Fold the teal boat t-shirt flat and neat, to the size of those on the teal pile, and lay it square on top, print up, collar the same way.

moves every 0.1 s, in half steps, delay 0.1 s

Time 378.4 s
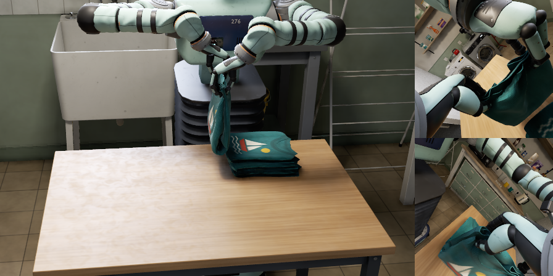C526 R513658680500600500599500513002t512532604i515547605m503547605e420618691 L517659651500600500599500513001t513465603i517452605m503451604e597625696

R505504503 L505504503
R509510505 L509510505
R510512506 L510512506
R511512504 L511512504
R513510505 L514510504e508500502
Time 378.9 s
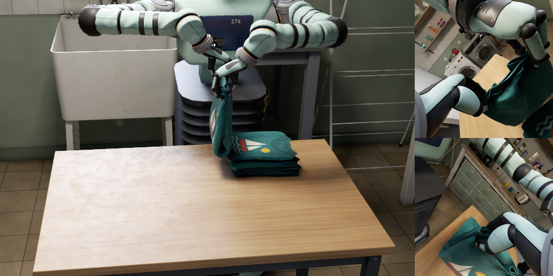C526 R515661680500600500599500513002t512532604i515547605m503547605e421619690 L519661651500600500599500513001t513465603i517452605m503451604e599626697

R513510505 L514508504e510500503
R516510505 L515508506e509508501
R518508506499500502500 L518508506
R520506505 L520508505499500502500
R522506506498500503500 L522506506
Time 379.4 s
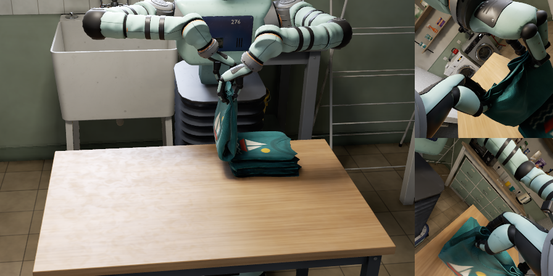C526 R519665681499600500599501513002t512532604i515547605m503547605e424621688 L523665652499600500599501513001t513465603i517452605m503451604e603627698

R523506504e528492489 L524506507500500504500
R525506505500500504500e530490488 L525506505499500506500
R526506506499500506500e534496485 L525506505499500506500
R526506506499500506500e534500485 L526508506501500505500
R525508505499500506500 L527508505500500504500
